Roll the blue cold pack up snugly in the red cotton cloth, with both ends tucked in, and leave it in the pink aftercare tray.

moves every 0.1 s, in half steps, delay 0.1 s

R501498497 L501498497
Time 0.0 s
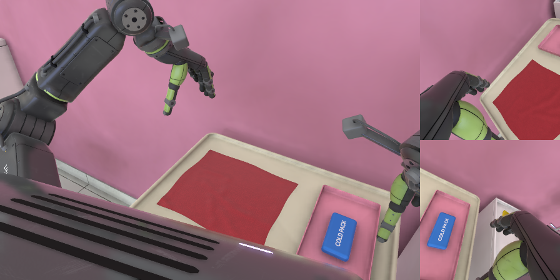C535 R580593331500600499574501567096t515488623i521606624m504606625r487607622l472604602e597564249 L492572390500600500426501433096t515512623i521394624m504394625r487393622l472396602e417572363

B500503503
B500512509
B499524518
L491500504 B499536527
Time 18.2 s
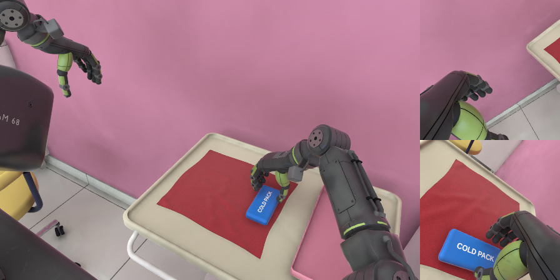C535 R541635387500600499426500567046t515515625i521577626m504576625r487577622l473578609e562600300 L426579422500600500447500415071t515496624i521411626m504409625r488409622l472405607e352572376

R516492515502538499500t500503500i500496500m500496500r500496500 L586552519t500487500i500511500m500512500r500512500l500511501
R518496514502538499500i500499500m500499500 L586552519t500489500i500512500m500512500r500512500l500513500
R519498517501536502500t500505499i500496500m500498500e505490496 L586552517t500491500i500505500m500505500r500505500l500511500
R520498519501536502500t500501500i500499500m500499500 L586552519t500498500i500505500m500505500r500505500l500505500e557500531
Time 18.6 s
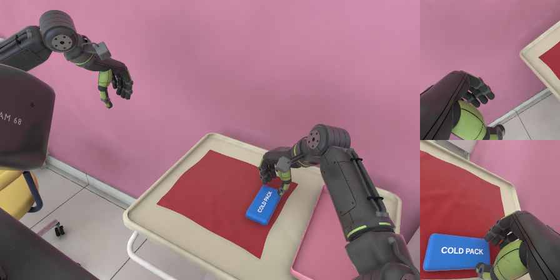C535 R545633391500600500448500585037t516520625i521572626m504573626r487572622l473574609e564599298 L444591427500600500447500415042t515482624i521425626m504425625r488424622l473422609e363573383

R521500521500538500500t500501500 L586552519t500498500m500503500r500503500l500503500
R521500521502538499500 L586552519t500498500i500503500m500502500
R521500521502538499500 L586554519t501488498i500507499m500503499
R521498521500538500500 L585552520502502499500t500497499i500503499m500501499
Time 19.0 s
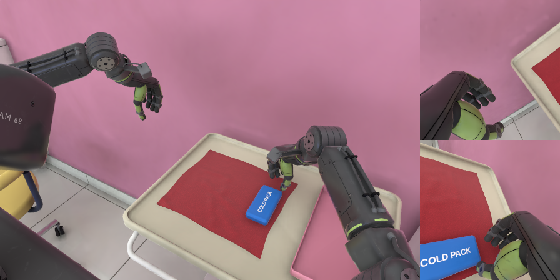C535 R550634396500600500473500596034t515522625i521571626m504572625r487572622l473574609e564597298 L463603431500600500447500415035t515478624i521429626m504428625r488428622l473426609e376574390

R521498521500538500500 L585550520t500501500i500499500m500501500
R521500521500538500500 L584550518t499505501
R521500521500538500500 L586552517
R520500519502536499500 L585554520
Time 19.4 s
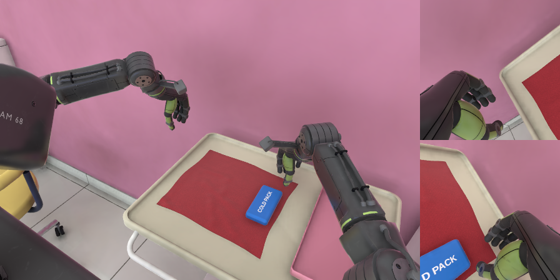C535 R554634401499600500502500600034t515522625i521571626m504572625r487572622l473574609e562596301 L482615436500600500446500416033t515477624i521429625m504429625r488428622l473426609e393578394

R520500519502538499500 L583554520e585520502
R517500516500538500500 L581556517e590522497
R516500515499536498500 L574554516e587524492
R513504514499534498500 L561556511e572528488
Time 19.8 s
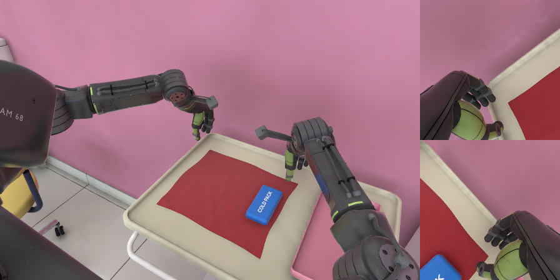C535 R559635405499600500529500596034t515522625i521571626m504572625r487572622l473574609e560594305 L500627440500600500446500416033t515477624i521429625m504429625r488428622l473426609e412582395

R515504517502534499500 L544548508502500499500
R510520513500530500500 L521544501
R507526506500522500500 L505534497
R503518501500512500500 L498518496
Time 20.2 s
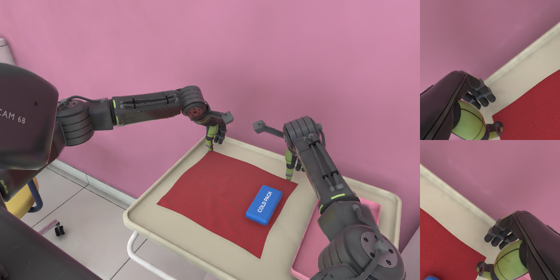C535 R562638408500600500551500586034t515522625i521571626m504572625r487572622l473574609e556595310 L508638442500600500446500416033t515477624i521429625m504429625r488428622l473426609e423588393

L496504497
hold
hold
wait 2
R497498499 L498496496
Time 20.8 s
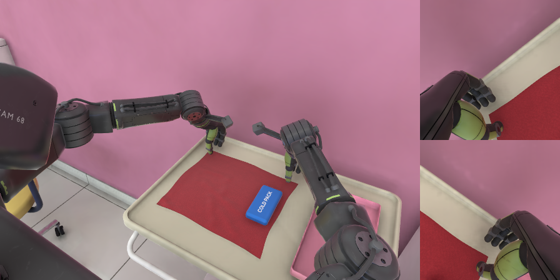C535 R562640408500600500554500584034t515522625i521571626m504572625r487572622l473574609e555596311 L508640442500600500446500416033t515477624i521429625m504429625r488428622l473426609e423589392

hold
hold
L497496499
hold
hold
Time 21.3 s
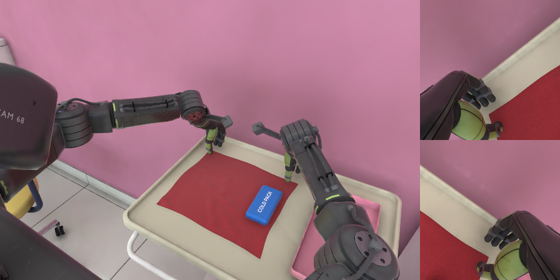C535 R562640409500600500554500584034t515522625i521571626m504572625r487572622l473574609e555596311 L508640442500600500446500416033t515477624i521429625m504429625r488428622l473426609e423589393

R495504498 L497506499
R491518495 L496520502
R491528495 L495526504
R496524497 L498522501
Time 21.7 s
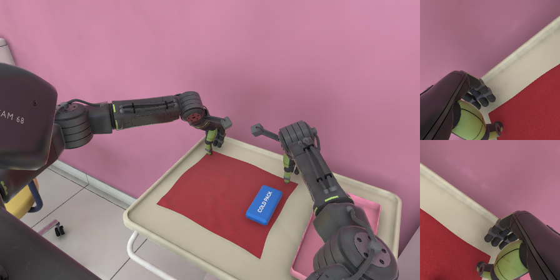C535 R561642408500600500554500584034t515522625i521571626m504572625r487572622l473574609e555597311 L508642442500600500446500416033t515477624i521429625m504429625r488428622l473426609e422590392

R499514498 L499514498
R499508498 L498512496
R499504498 L497510499t501500500
R500504500 L497508499
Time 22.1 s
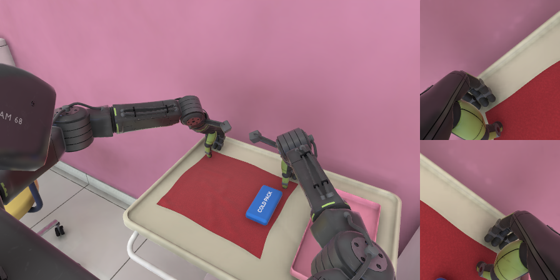C535 R561646408500600500554500584034t515522625i521571626m504572625r487572622l473574609e554599311 L508644442501600500446501416033t514477624i521429625m504429625r488428622l473426609e423592392

R500506500
Rt500501500 Lt502500500
hold
Lt502501501
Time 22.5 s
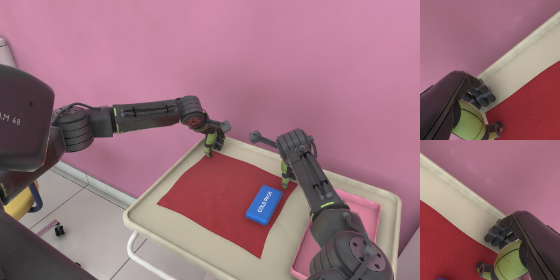C535 R561646408499600500554500584035t515522625i521571626m504572625r487572622l473574609e554599311 L508644442501600500446501416034t514478624i521429625m504429625r488428622l473426609e423592392

Li500499500
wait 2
R498506496t500506500i500494500m500495500r500494500l500495500 L498506496t501495500i500505500m500505500r500505500l500505500
R497506493 L497506493
R496504491i500494500m500494500r500494500l500495500 L496506491t501494500i500505500m500505500r500505500l500505500
R498504492t501506500i500494500m500494500r500494500l500495500 L494506492t501495500i500505500m500505500r500505500l500505500
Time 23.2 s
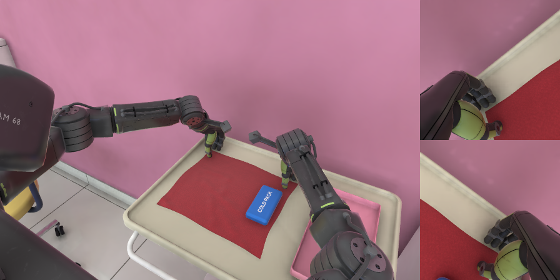C535 R560646408499600500554500584028t514524625i521567626m504568626r487567622l473570609e554599310 L507644442500600500446500416028t514475625i521432625m504433625r488432622l473430609e423592392

R497504493t500505500i500494500m500494500r500494500l500495500 L497504493t501495500i500505500m500505500r500505500l500505500
R497506493t500505500i500494500m500494500r500494500l500495500 L497504493t501496500i500505500m500505500r500505500l500505500
R497506493t500505500i500494500m500494500r500494500l500495500 L497506493t501495500i500506500m500505500r500505500l500505500
R498506492t501506500i500494500m500494500r500494500l500495500 L497504493t501495500i500506500m500505500r500505500l500505500
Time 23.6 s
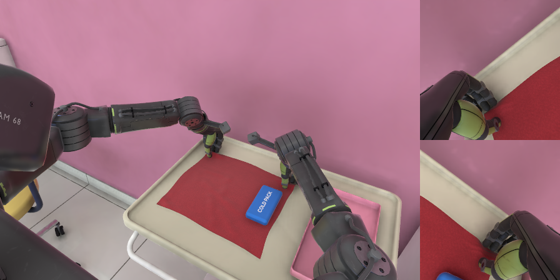C535 R559646407499600500554500584016t514529625i521560626m504561626r487560622l473564609e555599309 L507644441500600500446500416017t514470624i521438626m504439625r488438622l473436609e421592393

R498504492t501506500i500493500m500494500r500494499l500495500 L497504493t501495500i500506500m500505500r500505500l500505500
R498506492t501506499i500493499m500494499r500494499l500495500 L497506493t501495500i500506500m500505500r500505500l500505500
R498506492t500507499i500492498m500494499r500494500l500495500 L497506493t501495500i500506500m500505500r500505500l500505500
R497506493m500494499r500495500l500495500 L496506491t501495500i500507499m500505500r500505500l500505500
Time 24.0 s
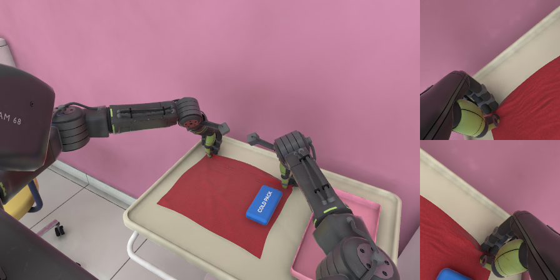C535 R559646406499600500554500584003t515535625i521553626m504554626r487553621l472558609e556600308 L506644440501600500446501416005t514464625i521444626m504445625r488444622l472442609e420592393

Rt500505500m500495500r500496500l500495500 Lt501495500i500507499m500505500r500506500l500505500
Rt500503499i499497499m500499499l500494500 Lt501494500i500506498m500506499r500506500l500505500
Rt501508497i499494498m500498498 Lt501496499i499504499m500502499l500504500
R500506496t501511496i499493497m500496498 L496506495t501490497i499506498m500504498
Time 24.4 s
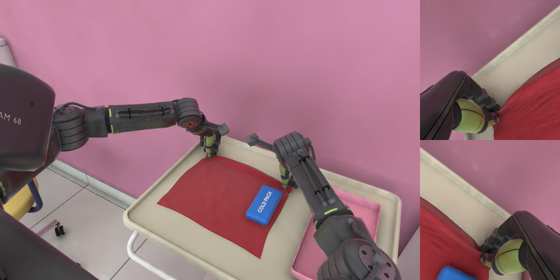C535 R558646405500600500554500584000t515537625i521551626m504550626r487548622l472551609e556600308 L506644439501600501446501416000t514462626i522449626m504448627r487451622l472449609e420592393

Lt501486495i499508497m500505497
Rt501511497
R497496495 L497496495
R495482489 L497482488
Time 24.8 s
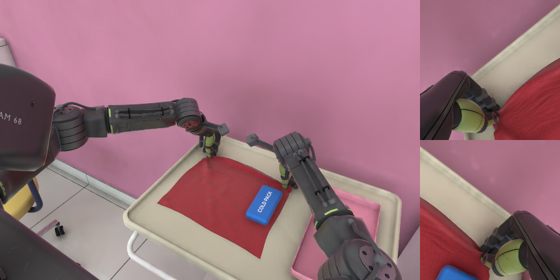C535 R558646405500600500554500584000t515538624i521550625m503550626r487547622l472549609e556600308 L506644439501600500446501416000t515461625i521448626m503449626r488453622l472451609e419592393

R495476489m501497498 L497476488
L497482493
hold
R499498498
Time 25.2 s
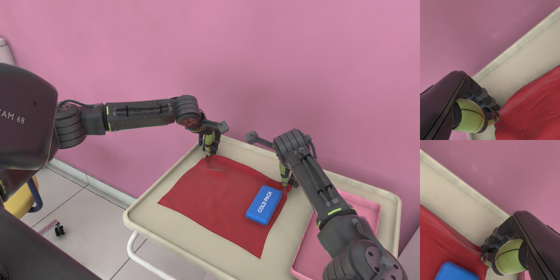C535 R558643404500600500554500584000t515538624i521550625m504550626r487547622l472549609e558599307 L505641437500600500446500416000t515461625i522448626m503450625r488453622l472451609e418590393

hold
hold
R491484486508500494500 L493486486507500497500
R483474473515500490500 L484474472514500491500
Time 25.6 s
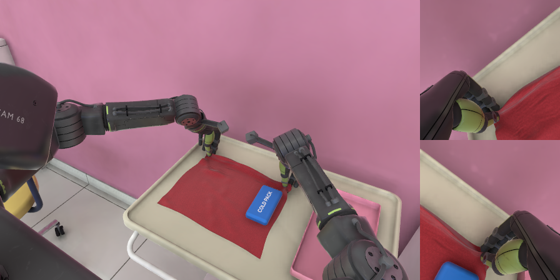C535 R558643404500600500554500584000t515539624i521550625m504550626r487547622l472549609e558599307 L505641437500600500446500416000t515461625i522448626m503450625r488453622l472451609e418590393

R478476464517502490500 L477476462517500490500
R475484461516502488500 L476486458517500490500
R476494463516500488500 L477500460515502490500
R477500466517500490500 L478510464517502490500
